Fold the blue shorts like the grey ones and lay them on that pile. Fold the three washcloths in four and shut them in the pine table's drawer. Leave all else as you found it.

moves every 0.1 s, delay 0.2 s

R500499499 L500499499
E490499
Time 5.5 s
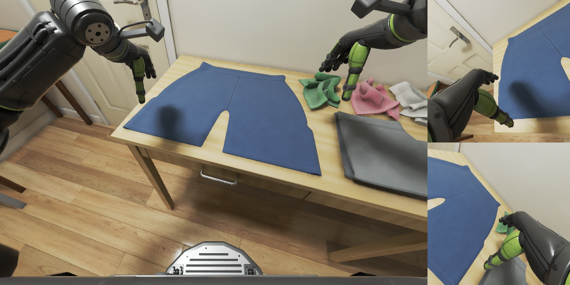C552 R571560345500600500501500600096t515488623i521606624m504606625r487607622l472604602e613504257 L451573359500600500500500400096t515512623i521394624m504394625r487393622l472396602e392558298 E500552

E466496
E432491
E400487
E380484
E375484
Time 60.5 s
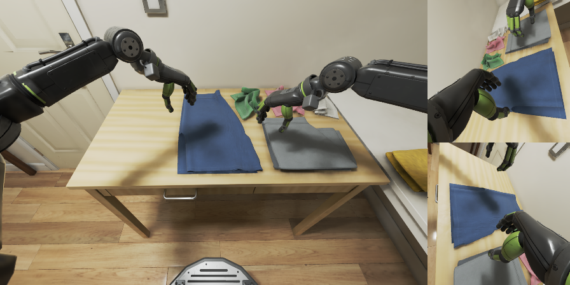C549 R543598358500600499426501567056t515511624i521582625m504583625r488583622l472585609e611538288 L472589369500600500420500440056t515489624i521418625m504418625r488418622l473415609e399550303 E500549

R482507521501513500500 L499516511501484499500
R483511519500513500500 L499520510501484500500
R484510518500514500500 L500519510500485500500
R485511517500514500500 L500519509500485500500
R486512516501513500500 L500519509501484500500
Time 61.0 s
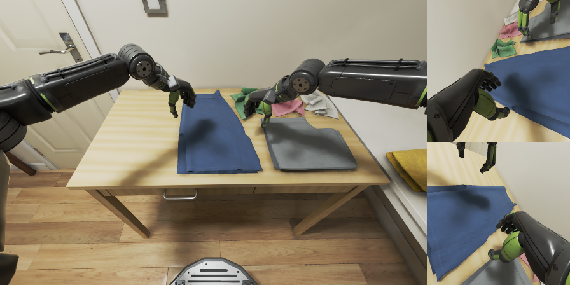C549 R534604369501600499442501582056t515511624i521582625m504583625r488583622l472585609e602535296 L472599375500600500439500421056t515489624i521418625m504418625r488418622l473415609e401551304 E500549

R487513515501513500500e475499515 L500520509501484500500
R487512515500514501500 L500521508500485500500
R487512514500514500500 L499521508500485500500
R488515513500513500500 L500521507500484500500
R489518512501514500500 L500523506500484500500
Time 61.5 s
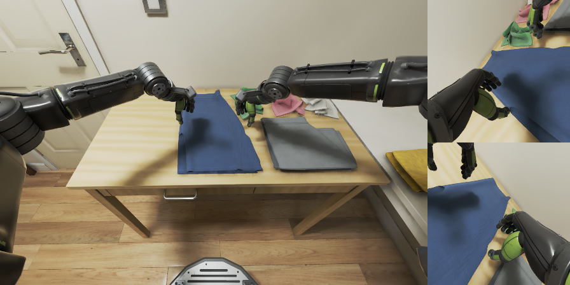C549 R526611379500600500468500595056t515511624i521582625m504583625r488583622l472585609e586535306 L471611381500600500467500406056t515489624i521418625m504418625r488418622l473415609e406556307 E500549

R490520510501514500500 L500523506501485500500
R492525508500514500500 L500525505501486501500
R494528507500513500500e482525509 L501525504500487501500
R495524504500510500500e486525507 L500521503500490500500
R497517502500507500500 L500514502500493500500
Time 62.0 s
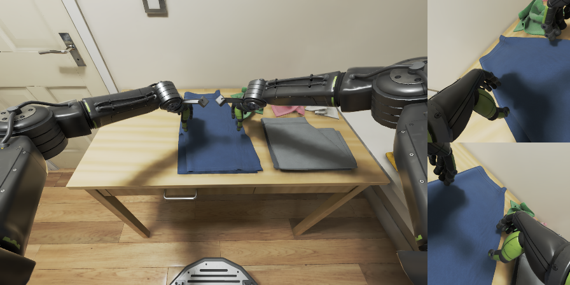C549 R522623385500600500490500600056t515511624i521582625m504583625r488583622l472585609e576541311 L471624384500600500492500400056t515489624i521418625m504418625r488418622l473415609e412561309 E500549

R498508500 L500506500
L500501499501499500500
L500499498
hold
hold
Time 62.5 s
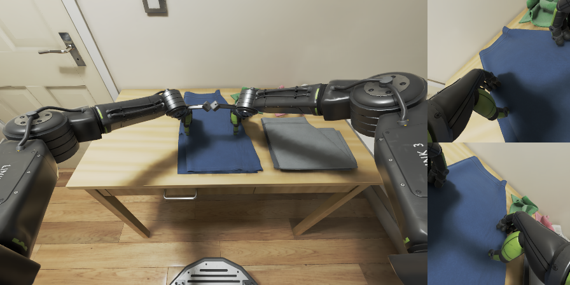C549 R520629386500600500499500600056t515511624i521582625m504583625r488583622l472585609e572548313 L471629385500600500501500400056t515489624i521418625m504418625r488418622l473415609e415565310 E500549

hold
R501500499
R502500499 L501498500
hold
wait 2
R500500499500498500500 L500501498500502500500
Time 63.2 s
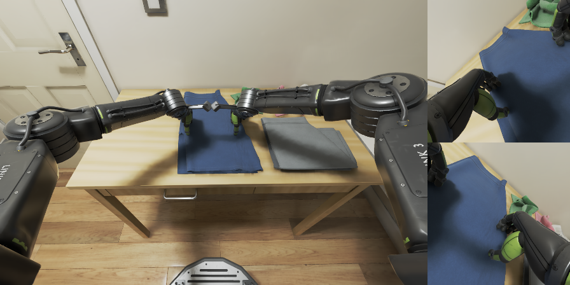C549 R521629386500600500499500600056t515511624i521582625m504583625r488583622l472585609e572548313 L472629386500600500501500400056t515489624i521418625m504418625r488418622l473415609e416565310 E500549

R500501498501497500500 L500502498500504500500
R500502498501496500500 L499503498500504500500
R501502499500495500500 L499502499500504500500e500498500
R501502499500495500500 L500503499500505500500
R500501499500496500500 L500502499500505500500
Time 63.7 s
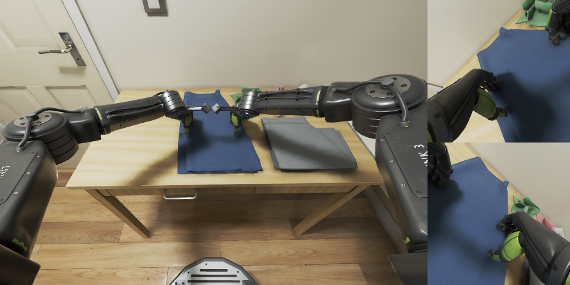C549 R521630386500600500494500600056t515511624i521582625m504583625r488583622l472585609e573549313 L471630385500600500496500400056t515489624i521418625m504418625r488418622l473415609e415565309 E500549

R500501498500498500500
hold
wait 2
R500500499 L500500499
R500501499 L500501499
R500503499 L500503499
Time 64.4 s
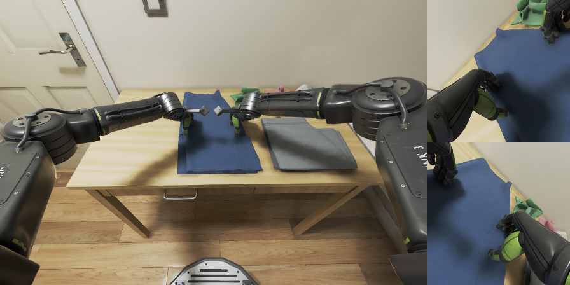C549 R521632386500600500489500599056t515511624i521582625m504583625r488583622l472585609e574550312 L471632385500600500491500400056t515489624i521418625m504418625r488418622l473415609e414565309 E500549

R500503499 L500503499
R500504499 L500504499
R500504499 L500504499
R500504499
L500504499t500499500
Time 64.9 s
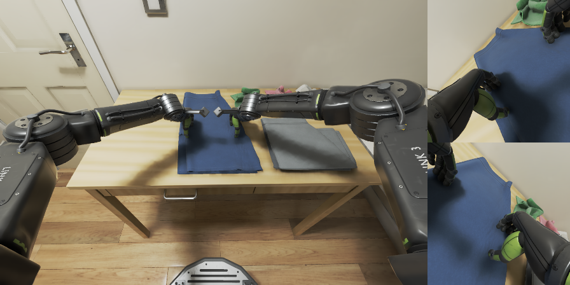C549 R521633386500600501489499599056t515511624i521582625m504582625r488583622l472585609e573551313 L471633386500600501490501400056t515489624i521418625m504418625r488418622l473415609e415566310 E500549

hold
Rt501501500
Ri500501501
hold
Lm500499501
Lt500498500
Rt501506500i500495500m500495500r500495500l500495500 Lt500494500i500505500m500505500r500505500l500505500
L500505498t500495500
R501505498t500505500m500495500r500495500l500495500 Lt500495500i500505500m500505500r500505500l500504500
Rt500505500i500494499m500495500r500494500l500495500 Lt500495500i500505500m500505500r500505500l500504500
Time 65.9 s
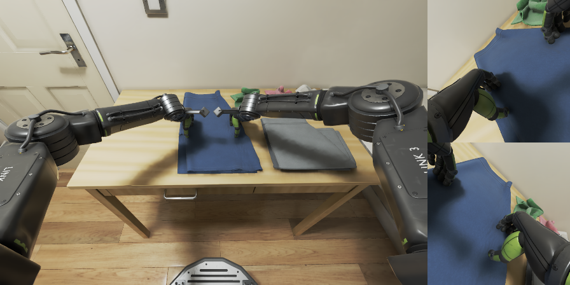C549 R521633387500600501489499599054t515512624i521580626m504580625r488580622l472582609e573551313 L471633386500600501491501400053t515488624i521420625m504420625r488420622l473418609e415566310 E500549

R501504497i500494499m500495500r500494500l500495500 Li500505500r500505500l500504500
Rt501500500i500494500m500495500r500494499l500495500 Li500505500m500505500r500505500l500504500
Rm500495500r500494499l500495500 Lt501495500i500505500m500505500r500505500l500504500
Ri500495500m500495500r500495500l500495500 Li500505500r500505500l500504500
R501505498i500494500m500495500r500496500l500495500 Lt501494500i500505500m500505500r500505500l500504500
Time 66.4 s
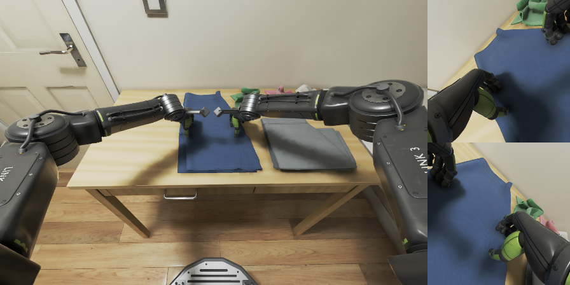C549 R521633387500600501489499599046t515513624i521575625m504574625r488572622l472575609e573551313 L472633386501600501490501400047t514486625i521424625m504425625r488427622l473424609e415566310 E500549

Rt500501500i500494500m500495500r500496500l500495500 Li500505500r500505500l500505500
Rt500501500i500494500m500495500r500495500l500495500 Lt500494500i500505500m500505500r500505500l500505500
Ri500493499m500495500r500495500l500495500 Lt500493500i500506500m500505500r500505500l500505500
Ri500493499m500495500r500495500l500495500 Li500506500m500505500r500506500l500505500
Ri500493500m500495500r500495500l501495500 Lt501492500i500506500m500505500r500506500l500505500
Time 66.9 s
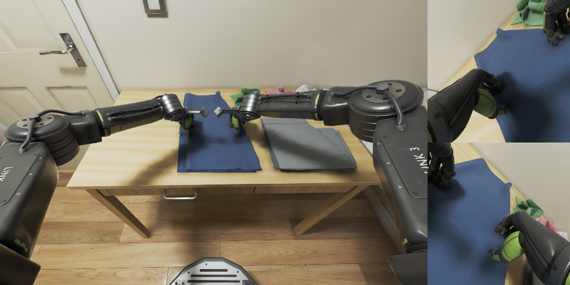C549 R521633387500600501489499599042t515512624i521569626m504568625r488564621l472567609e573551313 L472633386501600501490501400039t515483625i521429626m504430625r488435622l472431609e415566310 E500549

Rm500495500r500495500l501495500 Lt501492499i500507499m500505500r500506500l500505500
Ri500494500m500495500r500495500l500495500 L498505498t500491499i500507499m500505500r500506500l500506500
Ri500492499m500495500r500495500l500495500 L498505498499500501500t500492500i500507500m500505500r500506500l500506500
Ri500492499m500495500r500495500l500495500 Lt500493500m500505500r500506500l500506500
Ri499493499m500495500r500495500l500495500 Lt500492500i500506500m500505500r500506499l500506500
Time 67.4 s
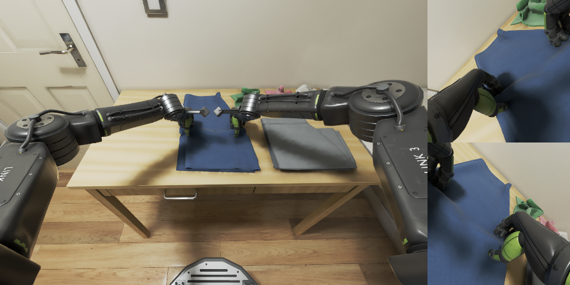C549 R521633387500600501489499599035t515512624i521562626m504561625r488557622l473559609e573551313 L472633386501600501490501400025t515476625i521437625m504437625r488444622l472439609e415566310 E500549

Ri499493500m500495500r500495500l500495500 Lt500495499i500508499m500506500r500506499l500506500
Ri500493500m500495500r500495500l500495500 Li500508499m500506499l500506500
Ri500492499m500494500 Li500508499m500506499
Ri500493498m500494500 Li499503499m500506499
Rm500494500 L499505497m500506500
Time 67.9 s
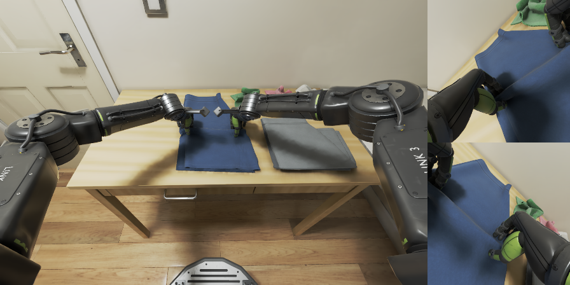C549 R521633387500600501489499599027t515512624i521554627m504554626r488549622l472551609e573551313 L472633386500600501490501400016t515474625i522443626m504443626r487451622l472449610e415566310 E500549

Rt501523498i499491497m500497498 Lm500504499
Rt503537492i498485493m501494496 Lt501481495i499510497m500504498
Rt504546485i497481490m501491494 Lt503468489i499517494m500507496
Rt504538485m501490495 Lt504461482i499521490m501509494
Rt504536486 Li498521490m501509495
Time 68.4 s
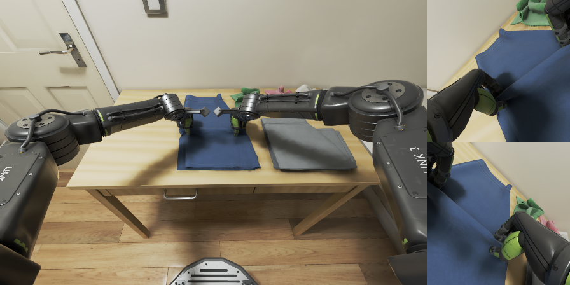C549 R521633386500600500489500599008t515524624i521545624m504547624r488547622l472549609e573551313 L472633386500600501490501400009t516471625i521447625m504447626r487452622l472451610e415566310 E500549

L498505499t503464483m501508496
Rt504537485
Rt504537485 Li497521490m500509496
L499505498t503464483m500510496
hold
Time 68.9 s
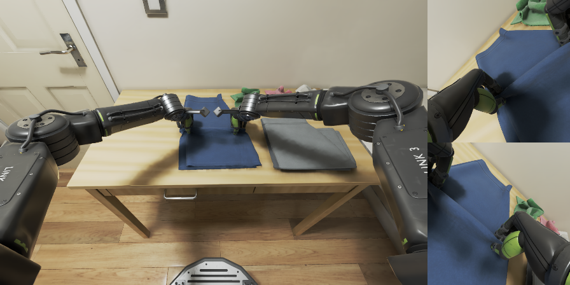C549 R521633387500600500489499599004t515527624i521546624m504546624r488547622l472549609e573552313 L472633386500600501490501400002t516466624i522449626m505449624r487451622l472451610e415566310 E500549

Rt504537484 Li497522489m501510495
Lt504463482
hold
hold
L498505498
hold
hold
hold
hold
R502504499
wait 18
R502499499 L498499498
R502493499 L498493499
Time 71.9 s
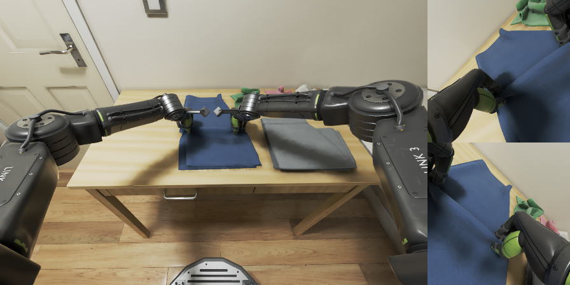C549 R521633387500600500489500599004t515527624i521546624m504546625r488547622l472549609e573551313 L472633386500600501490501400002t516465624i521448626m504449625r487451622l472451610e415566310 E500549

R501485500 L498485500m501511495
R501478500 L499478500
R502475499 L499475499i497524489
R502475499 L499475499
R502476500 L499476500t503463482i497525488
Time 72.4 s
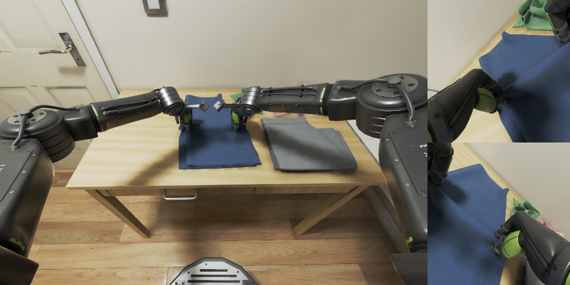C549 R521626386500600500489500599004t515528624i521547624m504546625r488547622l472549609e574548312 L471626386500600500490500400001t517465624i521448626m502450625r487452622l472451610e414564309 E500549

R502476500e500488499 L499477500
R501476500e500487498 L499476500m503511494
R501476500e500489498 L498477500499500501500
R502478500e501491498 L498478500
R502480500e500493499 L499480500
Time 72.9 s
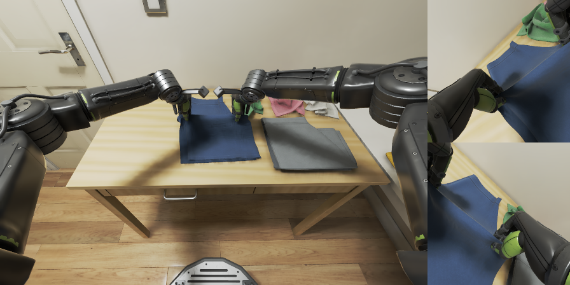C549 R521614386500600500489500599004t516528624i521547624m504546625r488547622l472549609e576541311 L471614386500600500490500400001t517465624i522448626m504450626r487452622l472451610e413558309 E500549

R502484500e499493499 L499484500
R502488500e499497500 L499489500
Re499499500 L499493500
hold
hold
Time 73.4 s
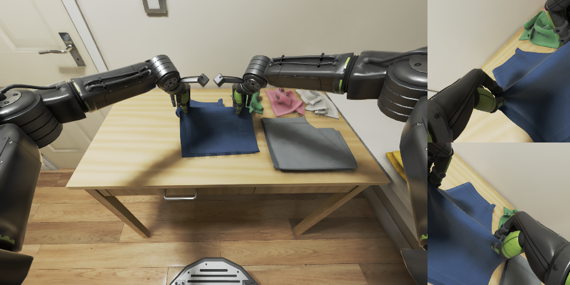C549 R521606387500600500489500599004t516528624i521547624m504546625r488547622l472549609e577537310 L471606386499600499490499400001t517465624i522448626m505449626r487452622l472451610e413554309 E500549

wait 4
R502497499 L499498499
R502491499 L499492499501499500500
R502483500501499499500e501499500 L499483499e500491500
R502475500502499499500e501491497 L499475500502500500500e498487500
R502469501503500500500e500486496 L499470501503500500500e499486500
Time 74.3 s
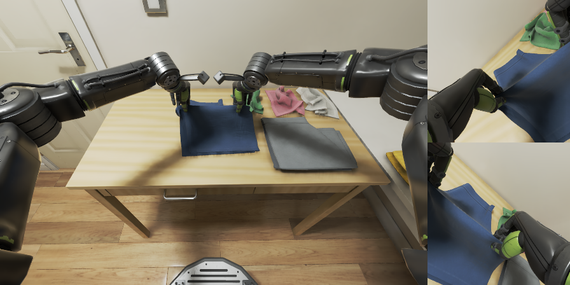C549 R521603387500600500489500599004t516528624i521547624m504546625r488547622l472549609e577536309 L471603386499600500491500400001t517465624i522448626m505449626r487452622l472451610e413553309 E500549

R502467502503500500500e500486496 L499468501503500500500
R502467502502500500500 L499467502503500500500
R502468503502500500500 L500468503503500500500
R503469504503500500500 L501469504503499500500
R503469504503500500500 L501469504503499500500
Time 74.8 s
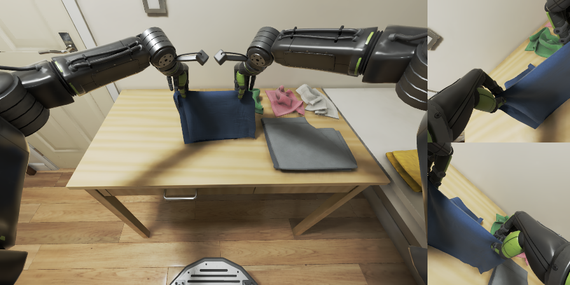C549 R521586389500600505488495599004t516528624i521547624m504547625r488547622l472549609e578528307 L472586388500600505490505401001t517465624i522448626m505449626r487452622l472451610e412544309 E500549

R504469504503500500500 L502470504503500500500
R505470504504500500500 L504470504504500500500
R508471505505500499500e500490496 L507471505505500500500
R512472507505500500500e501490495 L511472507505500500500
R515472508505500500500 L513473508505500500500
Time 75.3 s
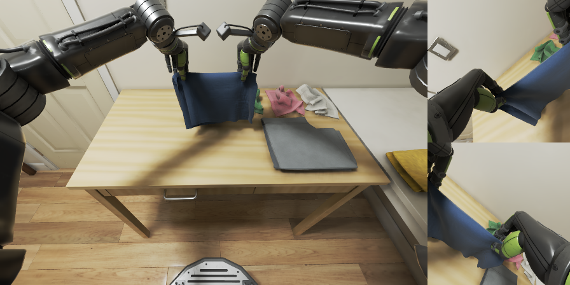C549 R523573391500599511488489599004t516528624i521547625m504547625r488547622l472549609e579524305 L473573391500599511491511401001t517465624i522448626m505449626r487452622l472451610e415539309 E500549

R517475508505500500500 L515475507505500500500e517489503
R516477507504500500500 L514477507505500500500e517489503
R513483506503500500500 L511482506e515493502
R509488504502501500500 L507488504502500500500e512496502
R504493502 L503493501
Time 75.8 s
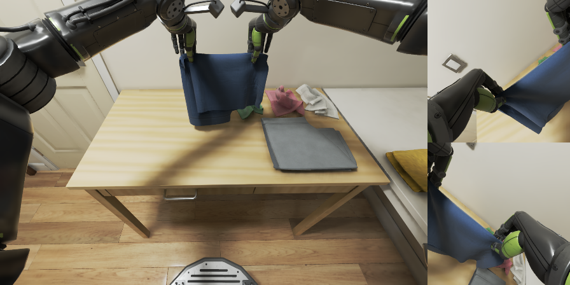C549 R530560396500598519488482598004t516528624i521547625m504547625r488547622l472549609e581520302 L480560396500598519491519402001t517465624i522448626m505449626r487452622l472451610e422533310 E500549

R501496500501500500500
L498498499501500500500
hold
hold
hold
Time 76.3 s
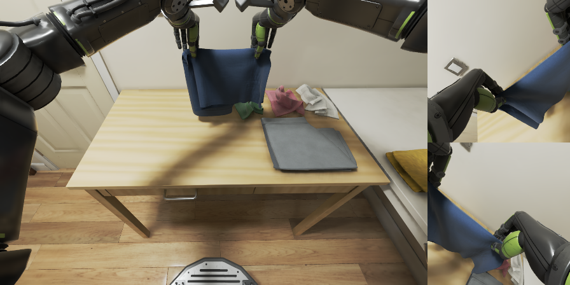C549 R532558397500598520488480597004t516528624i521547625m504547625r488547622l472549609e581520302 L482558397500598521491521403001t517465624i522448626m505449626r487452622l472451610e425532310 E500549

hold
hold
hold
hold
hold
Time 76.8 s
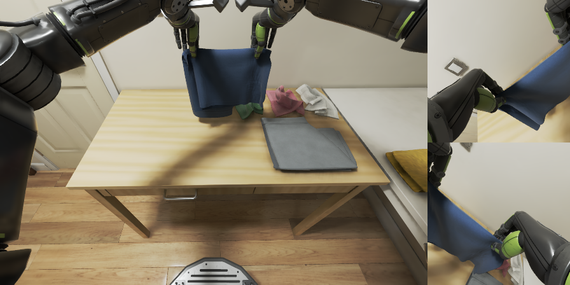C549 R532558397500598520488480597004t516528624i521547625m504547625r488547622l472549609e581520302 L482558397500598521491521403001t517465624i522448626m505449626r487452622l472451610e425532310 E500549

hold
hold
hold
hold
hold
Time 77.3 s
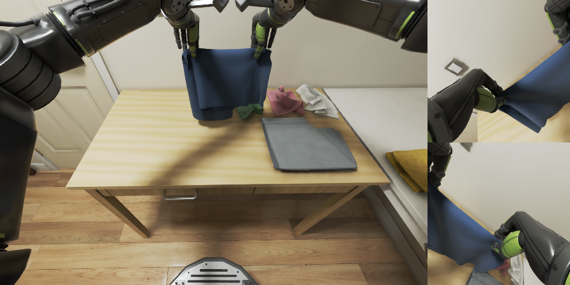C549 R532558397500598520488480597004t516528624i521547625m504547625r488547622l472549609e581520302 L482558397500598521491521403001t517465624i522448626m505449626r487452622l472451610e425532310 E500549

hold
hold
hold
hold
hold
